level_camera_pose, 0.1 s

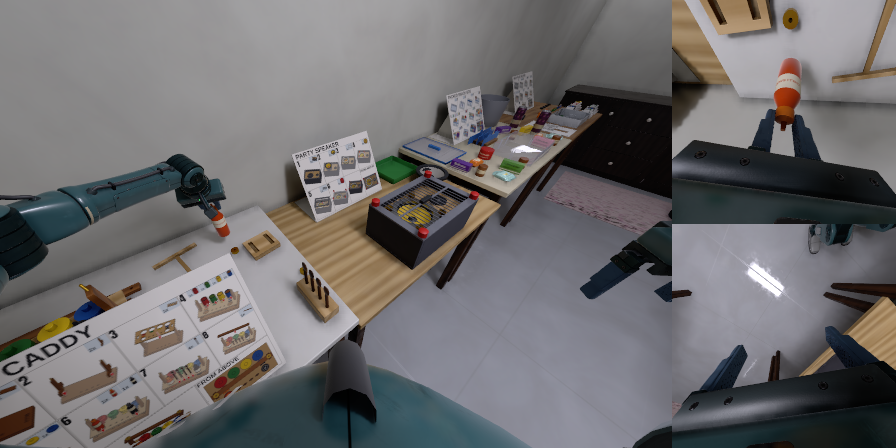R 474 323 193, 0 100 0, -100 0 4, 110. L -393 438 561, -21 86 46, -92 -1 -40, 25. Base. Camera 606, 0 67 74, 100 0 0
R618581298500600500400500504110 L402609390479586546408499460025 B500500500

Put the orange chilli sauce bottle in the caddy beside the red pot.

L392600381479587544410501456000
